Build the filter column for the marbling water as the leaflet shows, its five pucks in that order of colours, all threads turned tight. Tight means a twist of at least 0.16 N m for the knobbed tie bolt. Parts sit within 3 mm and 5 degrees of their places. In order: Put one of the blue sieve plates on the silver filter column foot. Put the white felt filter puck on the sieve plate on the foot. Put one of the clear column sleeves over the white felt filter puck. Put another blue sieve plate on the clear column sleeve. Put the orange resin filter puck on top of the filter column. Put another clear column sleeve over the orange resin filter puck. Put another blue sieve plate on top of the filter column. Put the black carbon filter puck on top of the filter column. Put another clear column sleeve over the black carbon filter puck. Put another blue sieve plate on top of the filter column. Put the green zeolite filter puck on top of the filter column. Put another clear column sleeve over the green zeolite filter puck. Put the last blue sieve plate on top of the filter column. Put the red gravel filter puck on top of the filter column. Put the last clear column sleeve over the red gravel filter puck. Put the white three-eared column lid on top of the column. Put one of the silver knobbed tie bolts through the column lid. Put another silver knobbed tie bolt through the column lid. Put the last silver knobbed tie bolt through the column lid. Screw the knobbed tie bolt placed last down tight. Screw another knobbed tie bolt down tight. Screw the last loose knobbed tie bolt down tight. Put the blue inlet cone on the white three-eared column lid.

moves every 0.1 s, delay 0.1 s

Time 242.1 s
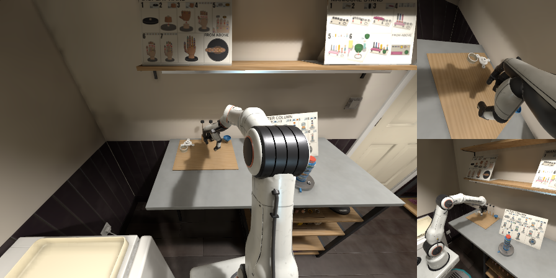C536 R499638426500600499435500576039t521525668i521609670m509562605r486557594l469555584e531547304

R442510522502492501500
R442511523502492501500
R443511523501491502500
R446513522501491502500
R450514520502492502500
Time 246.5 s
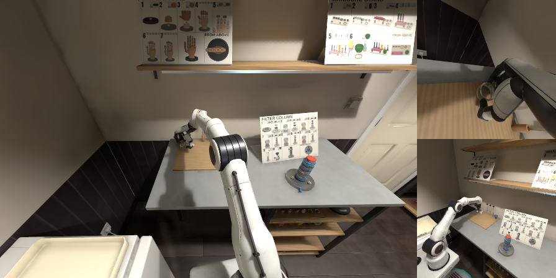C536 R462649441499600501421498561030t522531660i523602660m509562591r486558581l469559574e517567326

R542485484499504500500m500501497r500502498l500501498
R549487481499504500500
R551488480499504500500
R551488480499504499500m500501500r499502499
R551489481499505499500
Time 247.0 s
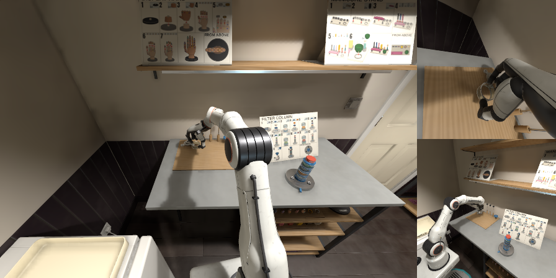C536 R485643432498600502426498567031t522531660i523602660m509563589r486560580l469560572e527553313

R550489481499505499500
R550489481499504499500
R551488480499504499500
R551488480498504499500
R550489480498504499500
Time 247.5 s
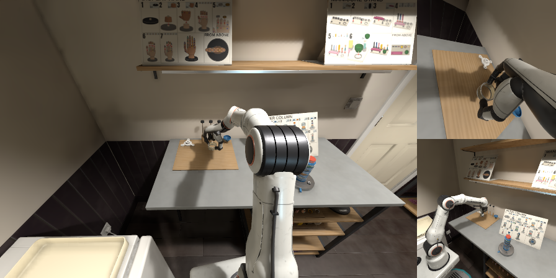C536 R512637422499600502432498573031t522531660i523602660m509564589r485561580l469560572e535545300

R551489481499504499500
R552488480499504500500
R550488481498504500500
R550489481498504499500
R550489481499504499500
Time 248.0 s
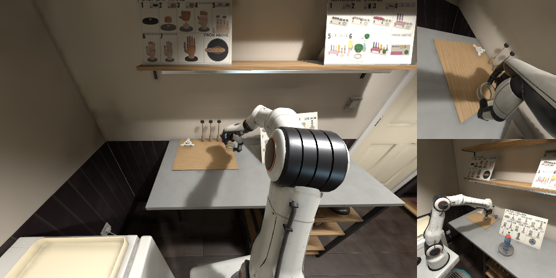C536 R539631411498600502438498578031t522531660i523602660m509564589r485561580l469560572e541541290

R551488481499504499500
R550488481498504499500
R550488481498505499500
R550489480499505499500
R552489480499504499500
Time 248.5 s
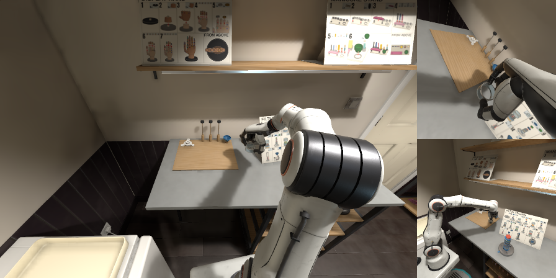C536 R566625401498600502445498584031t522531660i523602660m509564589r485561580l469560572e545540284

R552488480499504499500
R551489481499504499500
R550489481499504499500
R551489481499505499500
R550489482499505500500
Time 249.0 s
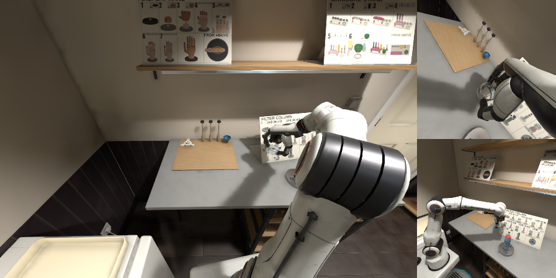C536 R593619391499600502452498588031t522531660i523602660m509564589r485561580l469560572e551540283

R551489481499504500500
R551490481499504499500
R549492481499505499500
R549493481499505499500
R542497484499504500500t502507499i501494499
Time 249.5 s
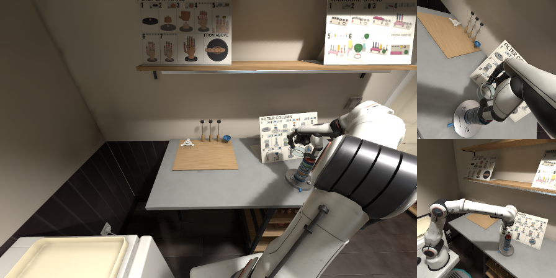C536 R620614381499600502460498592031t522531660i523602660m509564589r485561580l469560572e561543284

R530503488499503499500
R516505493499502499500
R507502497
hold
hold
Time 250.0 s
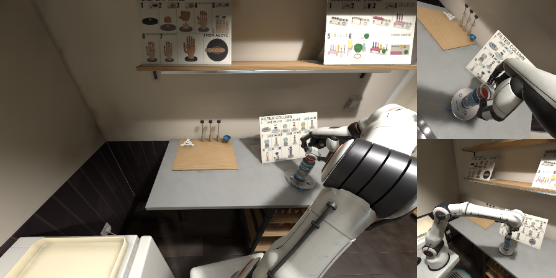C536 R630616377499600501463499593031t523531660i523602661m509564589r485561580l469560572e565546285

hold
hold
hold
R497500499
hold
hold
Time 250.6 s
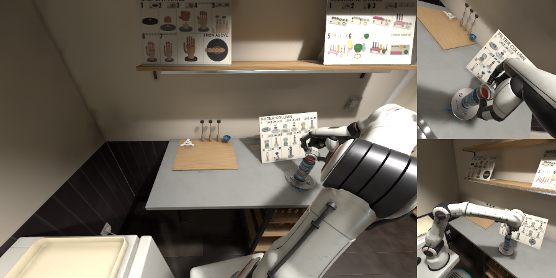C536 R629616377499600501463499593031t523531660i523602661m509564589r485561580l469560572e565545285

hold
R500506500
R500513500
R500516500
R499513499
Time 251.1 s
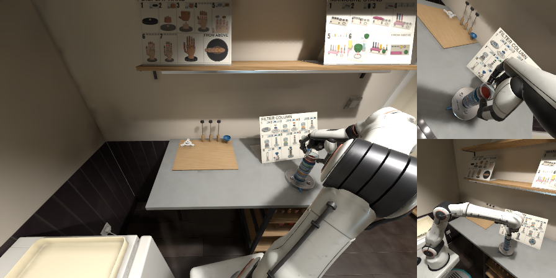C536 R630621377499600501463499593031t523531660i523602661m509564589r485561580l469560572e566546286

R499508499
R499503499
hold
hold
Rt499503499i500497499
R499498499t500499500i500499500
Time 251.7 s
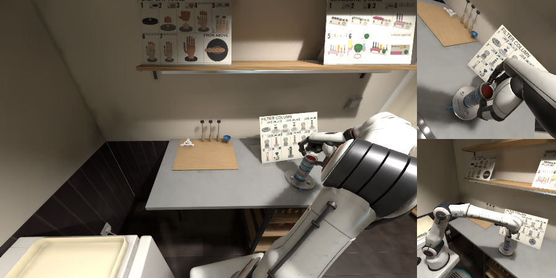C536 R630623377499600501463499593032t523530660i522603661m509564589r485561580l469560572e566546286

Rt499499502i500501502
R499496500i500502504
R499490500t497499505i499502505
R499483499t499498505i499502505
R499480499t501499503m500499502r500499501l500499501
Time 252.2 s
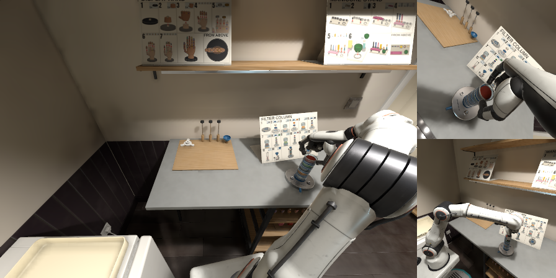C536 R629619377499600501463499593036t521528666i522606667m509564589r485561580l469560572e565545286

R500481499t501498501i500501501m500499508r501496504l501498505
R499488499m500499508r500497509l500498504
Rm500500509l501498507
Rm500499508r500500505l500500505
Rm500499507r500500503l500501504
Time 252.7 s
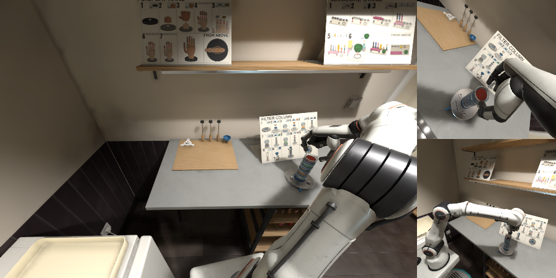C536 R630614377499600501463499593037t522526667i521607668m509562603r486557589l469557580e565545285

Ri500501500r500500502l501499502
Rt500496503i499506504r500500502
Rt502485507i499519509
Rt497472509i500528509r500500502l501499501
Rt499469506i501530504r500500502l500499502
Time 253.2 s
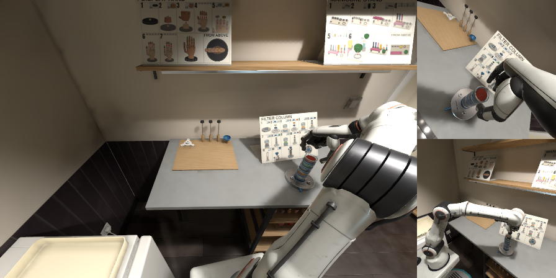C536 R630614377499600501463499593074t521502676i521634678m509562605r486557592l470556583e565545285

Rt498477501i501517500r500500502
Rt503487498i501510498
Rt501495499l501500501
R499499500
hold
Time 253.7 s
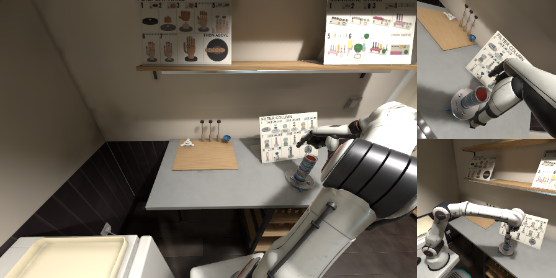C536 R630614377499600501463499593100t522484675i522649676m509562605r486557594l470555585e565545285

hold
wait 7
R489497502t500504501i500492502
R476496506500501500500t500509501i500485502
R460498511t500514501i500483501
R449503514t500512501i500487500
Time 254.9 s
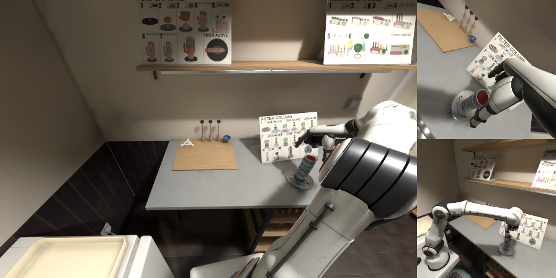C536 R623614379499600501464499593088t522490676i522636678m509562605r486557594l470555585e559543284

R442506516501500500500i500488500
R442506516501501500500i500486500
R441506516t499502498i499487500
R441507516t499508499i499488500
R442507517t500510499i500488500
